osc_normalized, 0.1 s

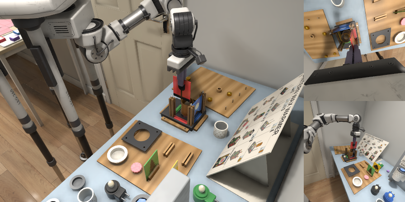R 624 -170 226, -1 0 -100, -52 -86 0, 2. Base. Camera 647 -860 754, -15 73 -66, 99 13 -8

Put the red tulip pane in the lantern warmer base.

[-0.002, 0.001, -0.029, 0.000, 0.000, 0.000, 1.00, 0.000, 0.000, 0.000]
